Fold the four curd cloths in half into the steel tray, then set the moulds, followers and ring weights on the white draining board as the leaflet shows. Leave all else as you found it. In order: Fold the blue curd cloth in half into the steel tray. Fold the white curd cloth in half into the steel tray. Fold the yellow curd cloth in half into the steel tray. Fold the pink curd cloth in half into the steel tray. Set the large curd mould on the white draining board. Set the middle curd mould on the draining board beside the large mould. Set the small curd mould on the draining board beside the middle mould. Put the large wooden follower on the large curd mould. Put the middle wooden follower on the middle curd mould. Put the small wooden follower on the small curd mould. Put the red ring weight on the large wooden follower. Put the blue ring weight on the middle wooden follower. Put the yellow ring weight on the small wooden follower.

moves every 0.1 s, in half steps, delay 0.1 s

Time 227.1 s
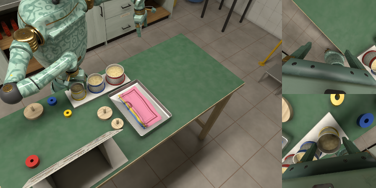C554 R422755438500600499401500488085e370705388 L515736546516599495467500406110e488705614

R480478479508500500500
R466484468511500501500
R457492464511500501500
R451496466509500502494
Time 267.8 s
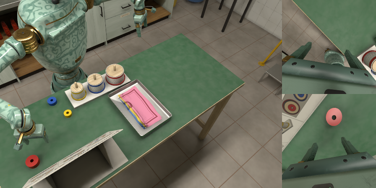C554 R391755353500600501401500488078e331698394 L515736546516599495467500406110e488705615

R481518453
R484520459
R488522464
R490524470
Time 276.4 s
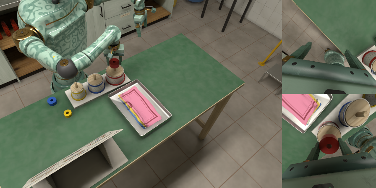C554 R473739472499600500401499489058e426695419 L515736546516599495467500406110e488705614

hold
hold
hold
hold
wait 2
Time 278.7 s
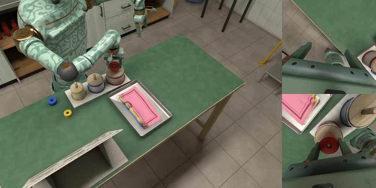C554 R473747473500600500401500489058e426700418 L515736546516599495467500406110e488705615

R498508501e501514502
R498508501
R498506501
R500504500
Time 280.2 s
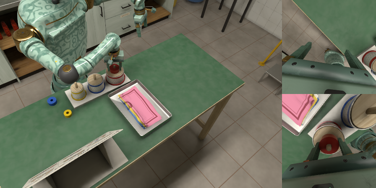C554 R473751473500600500401500489058e425704418 L515736546516599495467500406110e488705615

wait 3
R500500500500500500512
hold
hold
R498498501
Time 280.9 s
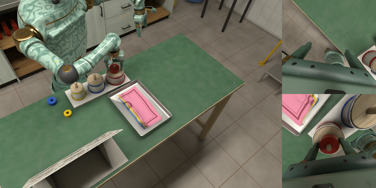C554 R473751473500600500401500489070e425704418 L515736546516599495467500406110e488705615

hold
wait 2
R500488500
R499476498
R501470496
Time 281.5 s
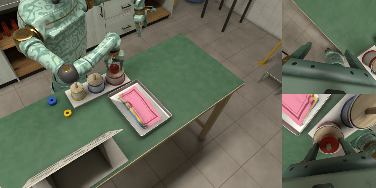C554 R473750473500600500401500489070e425704418 L515736546516599495467500406110e488705615

R499470490498500501500
R500466479
R500466469
R496474462
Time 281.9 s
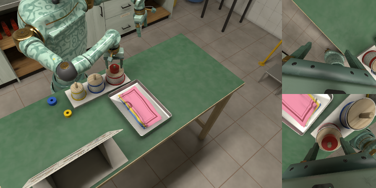C554 R473743470500600499401500489070e425699417 L515736546516599495467500406110e488705615

R490484457502500499500
R487492452502498501500
R481496447502498501500
R472498443502496501500
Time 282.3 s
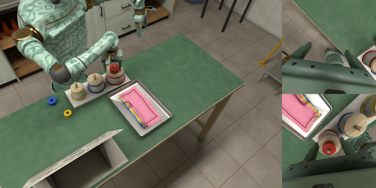C554 R471740460500600501401500488070e420696411 L515736546516599495467500406110e488705615

R465498439e448508454
R457498435504498501500
R453498436504496501500
R447498442502496501500
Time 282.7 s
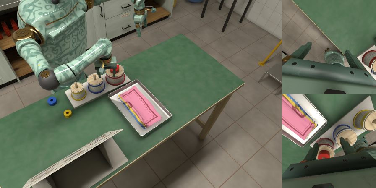C554 R462740446500600504401500485070e406697400 L515736546516599495467500406110e488705615

R441498446502496501500
R437500453505496503500
R434502456509496502500
R430506457509496502500
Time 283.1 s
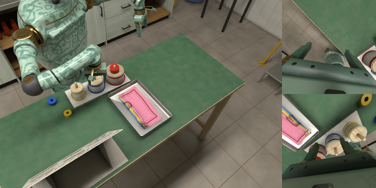C554 R449740435499600507402501482070e390697392 L515736546516599495467500406110e488705615

R428510458509496504500
R426514458509496504500
R426516456509496504500
R428518458507496504500
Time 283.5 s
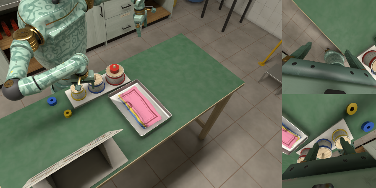C554 R436743427498599513402501480070e375699388 L515736546516599495467500406110e488705615

R431518461507496504500
R435520466509496502500
R436520470509496502500
R436522478507496502500
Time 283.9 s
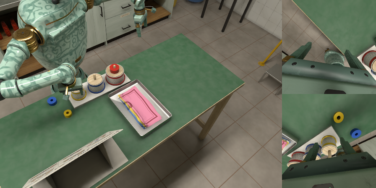C554 R422747419496598519403501477070e357700388 L515736546516599495467500406110e488705615

R435522491505496503500
R434524502505496503500
R434526508505498503500
R435528514507498502500
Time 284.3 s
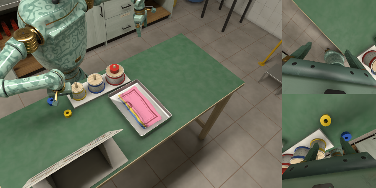C554 R407753418494597524403500474070e339699392 L515736546516599495467500406110e488705615

R438528517
R445526519504498501500
R451524520505498503500
R459522518
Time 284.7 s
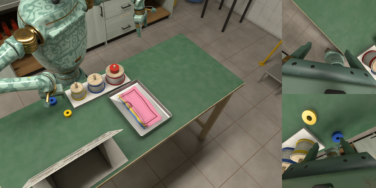C554 R395759421492596527404500472070e328697396 L515736546516599495467500406110e488705615

R465522516
R469520517
R471518516
R475516515
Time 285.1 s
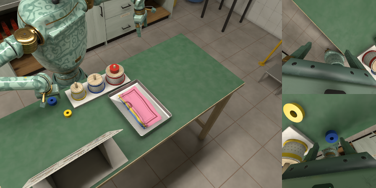C554 R389763424492596527404500472070e324696398 L515736546516599495467500406110e488705614

R481512514
R490506509
R497502503
hold
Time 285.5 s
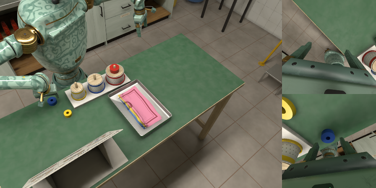C554 R386765427492596527404500472070e321695400 L515736546516599495467500406110e488705614

hold
hold
hold
R500502500
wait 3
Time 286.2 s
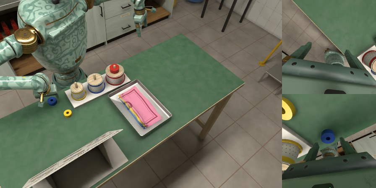C554 R386766427492596527404500472070e321695400 L515736546516599495467500406110e488705614

R500504500
R500512500502498499497
R500518500
R500522500500500500496
R500524500500500500500
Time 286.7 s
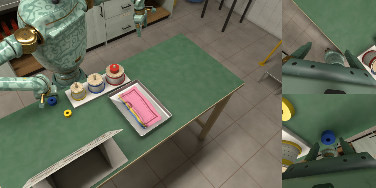C554 R386768426492596528404500471067e322696400 L515736546516599495467500406110e488705614

R501522502
R501518502
R500514500
R500508500
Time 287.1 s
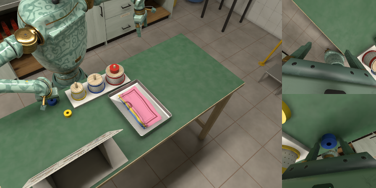C554 R386773427491595528404500471065e324697398 L515736546516599495467500406110e488705614

R500502500499500498497
hold
R498500501500500500500
hold
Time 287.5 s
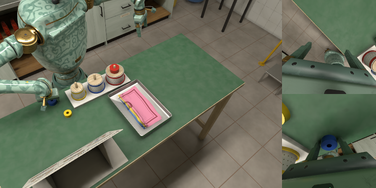C554 R386774427492596528404501471062e323697399 L515736546516599495467500406110e488705614

hold
R500498500
hold
hold
R500500500500500500485
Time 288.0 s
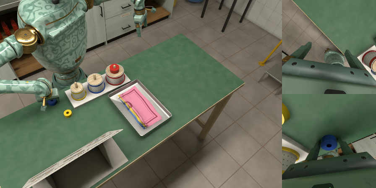C554 R386774427492596528404500471062e324697399 L515736546516599495467500406110e488705614

hold
hold
hold
R500500500500500500490
R500500500500500500490
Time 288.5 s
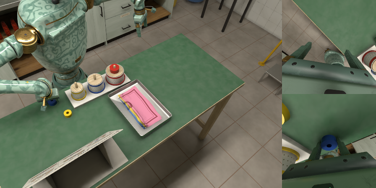C554 R386774427492596528404500471050e324697398 L515736546516599495467500406110e488705614

R500500500500500500490
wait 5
R500490500
R499480498
R501472498
R503470497
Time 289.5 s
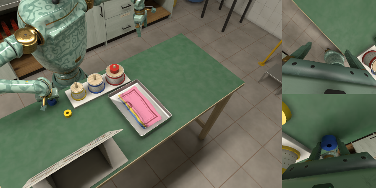C554 R386771426492596528404500471050e323696399 L515736545516599495467500406110e488705614

R507464494
R509462493
R514460490
R517458487
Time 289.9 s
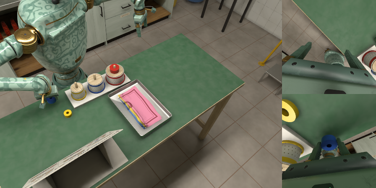C554 R388764425492596528404500471050e323696399 L515736546516599495467500406110e488705614

R524456483
R528456482
R533456485
R534458487
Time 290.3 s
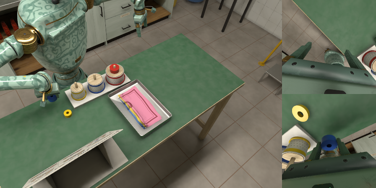C554 R392756422492596528404500471050e325696398 L515736546516599495467500406110e488705614

R540456489
R546456494
R556458499
R559460502
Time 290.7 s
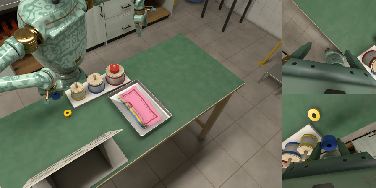C554 R401747419492595528404500471050e333698394 L515736546516599495467500406110e488705614

R561464510e569500479
R559468517
R554474524
R554480531
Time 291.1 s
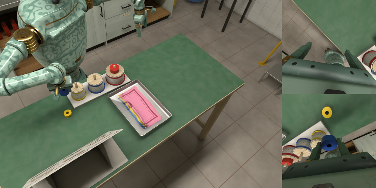C554 R413740421491595528404500471050e348698389 L515736545516599495467501406110e488705614

R554486537
R552486539
R553488541
R550490540
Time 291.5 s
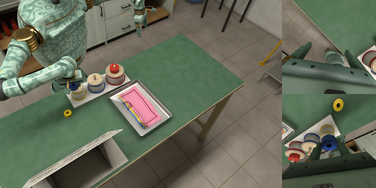C554 R426736429491595528404500471050e367699388 L515736545516599495467501406110e488705614

R549492541
R544494540
R538498541
R533500543
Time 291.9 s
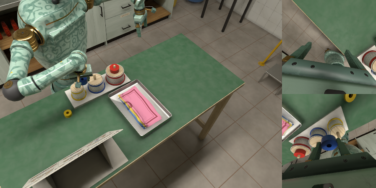C554 R435735437491595528404500471050e377700389 L515736546516599495467500406110e488705614

R528500542
R526500541
R521500538
R518502534
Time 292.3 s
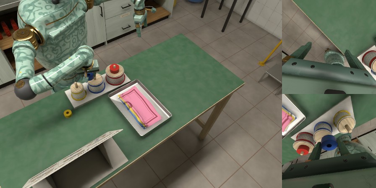C554 R442736446492596528404500471050e387701391 L515736546516599495467500406110e488705614

R514506529
R511508524
R508512521
R505512517
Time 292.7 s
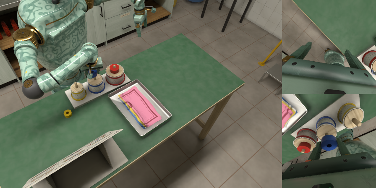C554 R445737452492595529404500471050e393702394 L515736546516599495467500406110e488705614

R501508510498500501500
hold
hold
hold
